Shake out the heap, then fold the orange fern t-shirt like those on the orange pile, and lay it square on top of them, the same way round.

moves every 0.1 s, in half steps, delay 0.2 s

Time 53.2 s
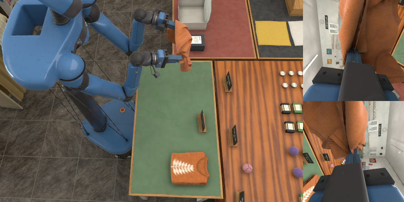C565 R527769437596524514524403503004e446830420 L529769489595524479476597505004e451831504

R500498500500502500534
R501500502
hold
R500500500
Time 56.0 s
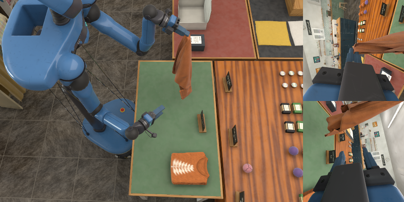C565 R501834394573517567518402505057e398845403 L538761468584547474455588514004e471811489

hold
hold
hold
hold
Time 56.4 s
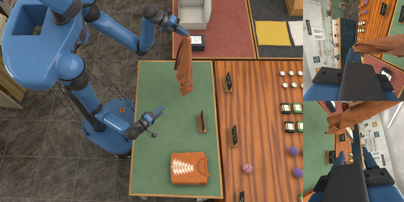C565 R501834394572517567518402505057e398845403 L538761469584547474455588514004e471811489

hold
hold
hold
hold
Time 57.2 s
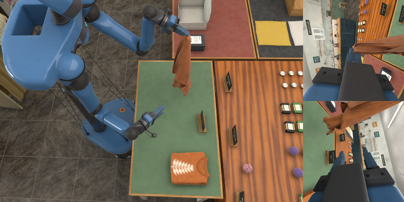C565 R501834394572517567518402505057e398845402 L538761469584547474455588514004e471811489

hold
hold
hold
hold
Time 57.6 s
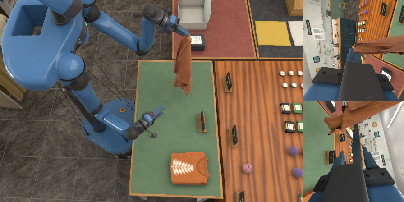C565 R501834394572517567518402505057e398845402 L538761469584547474455588514004e471811489

hold
hold
hold
hold
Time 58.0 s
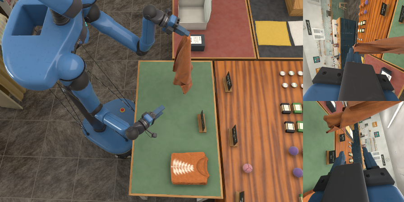C565 R501834394572517567518402505057e398845403 L538761469584547474455588514004e471811489

hold
hold
hold
hold
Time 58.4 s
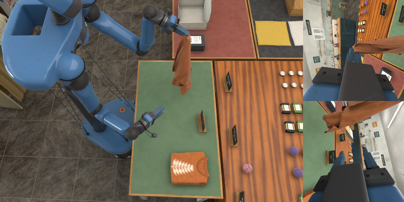C565 R501834394572517567518402505057e398845403 L538761469584547474455588514004e471811489

hold
hold
hold
hold
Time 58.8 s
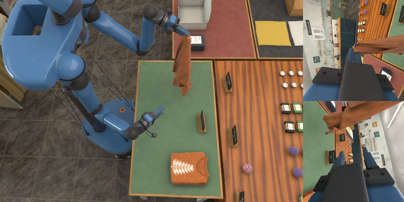C565 R501834394572517567518402505057e398845403 L538761469584547474455588514004e471811489

hold
hold
hold
hold
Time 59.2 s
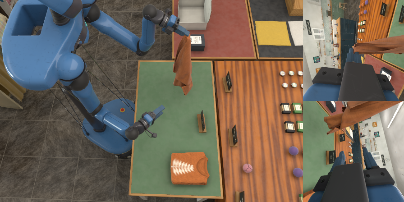C565 R501834394572517567518402505057e398845403 L538761469584547474455588514004e471811489

hold
hold
hold
hold
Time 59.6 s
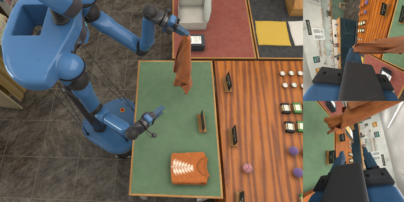C565 R501834394572517567518402505057e398845403 L538761469584547474455588514004e471811489

hold
hold
hold
hold
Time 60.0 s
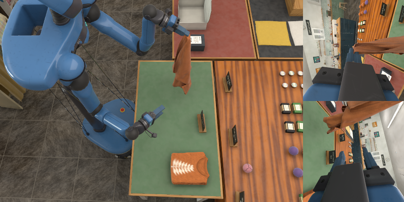C565 R501834394572517567518402505057e398845403 L538761469584547474455588514004e471811489

hold
hold
hold
hold
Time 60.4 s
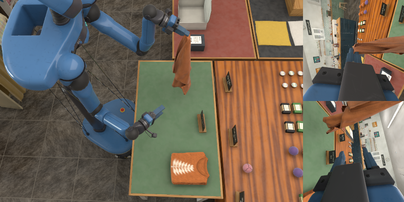C565 R501834394572517567518402505057e398845403 L538761469584547474455588514004e471811489

hold
hold
hold
hold
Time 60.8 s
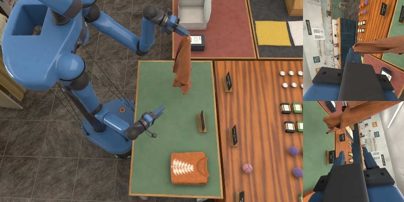C565 R501834394572517567518402505057e398845403 L538761469584547474455588514004e471811489

hold
hold
hold
hold
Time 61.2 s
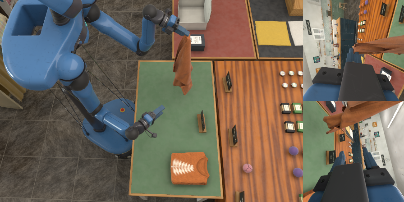C565 R501834394572517567518402505057e398845403 L538761469584547474455588514004e471811489

hold
hold
R502500508504498505500
R505500515508498510500
R506500519509498514500
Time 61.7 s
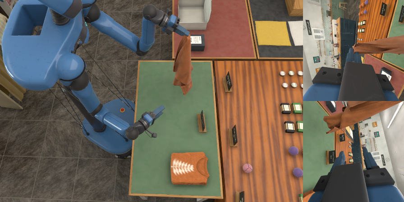C565 R501834395572517567519402504057e398845403 L538761469584547474455588514004e471811489

R505500522511496515500
R506502523512496517500
R506502525513496519503
R509500527515494520500
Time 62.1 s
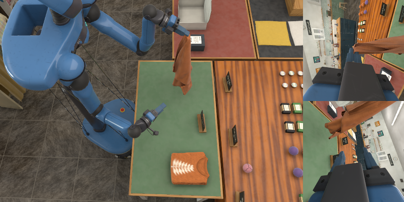C565 R503834399569519570529404497057e399845402 L538761469584547474455588514004e471811489

R509500529515494520500
R510502530516496522500
R508502531518496522495
R509500533518494523500
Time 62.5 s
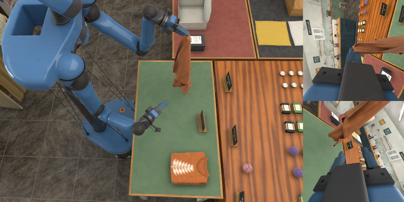C565 R505834405563522575544411488060e402845400 L538761469584547474455588514004e471811489

R509500533518494523500
R511500534518494523505
R511500534519494525500
R511498534519494525500
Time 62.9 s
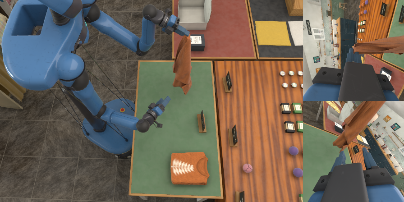C565 R507835413556521580560423479055e405845399 L538761469584547474455588514004e471811489

R509498535519494525500
R509500535519494525500
R511500534518494523503
R511498532518494523500
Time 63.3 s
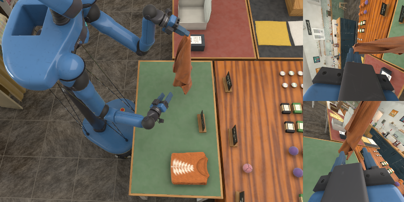C565 R510835421548519586575441472055e409844398 L538761469584547474455588514004e471811489

R509498533516494524500
R509500533516494524500
R510500530518496523503
R509498529518496522495
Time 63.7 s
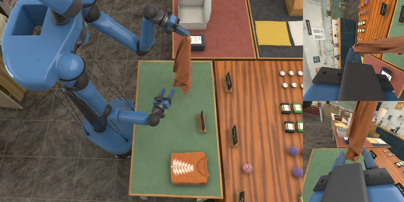C565 R512835428540516590586460469057e413844397 L538761469584547474455588514004e471811489

R509498529515494520500
R509498527514494518500
R508498525514496518500
R507498523512498517500
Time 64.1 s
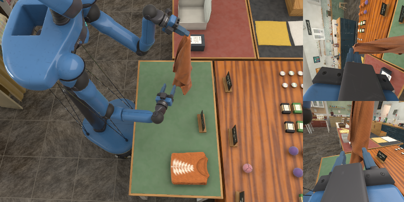C565 R515834435534510593593480468053e417843397 L538761469584547474455588514004e471811489

R507498521511496515500
R504498520511496513503
R505498515508498512500
hold
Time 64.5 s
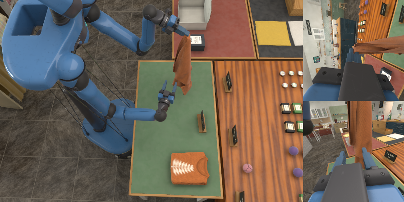C565 R516834440531505595595495470053e420843398 L538761469584547474455588514004e471811489

R501500502501500502496
R498500501
hold
R498498501500500500506
hold
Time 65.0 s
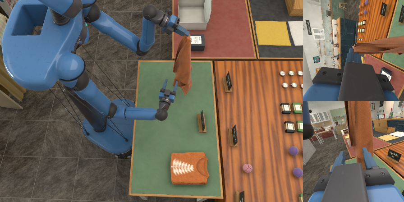C565 R517834442530504595595500470056e421842398 L538761469584547474455588514004e471811489

hold
hold
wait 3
R501500508
R501500516
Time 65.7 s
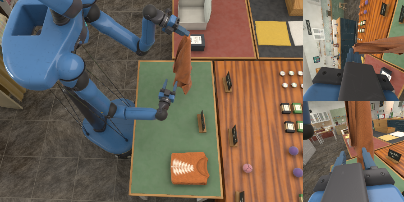C565 R517834442530504595595500470052e421842398 L538761469584547474455588514004e471811489

R501500523500502500500
R502502527
R503502528500502500500
R504502530500504500500
